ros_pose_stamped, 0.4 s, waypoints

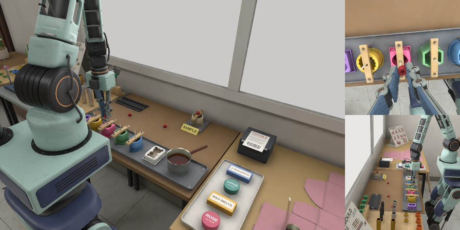R 327 186 120, 0 -1 -100, 18 -98 1, 16. Base. Camera -229 -519 634, 72 47 -52, 56 -83 3
pose: {position: {x: 0.3273, y: 0.1855, z: 0.1196}, orientation: {x: 0.996, y: 0.091, z: 0.001, w: 0.004}}
gripper: {position: 0.0160}
base: {forward: 0.0000, left: 0.0000, turn_left: 0.000}

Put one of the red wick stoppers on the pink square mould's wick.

pose: {position: {x: 0.3274, y: 0.1856, z: 0.1150}, orientation: {x: 0.996, y: 0.091, z: 0.001, w: 0.004}}
gripper: {position: 0.0092}
base: {forward: 0.0000, left: -0.0001, turn_left: 0.000}
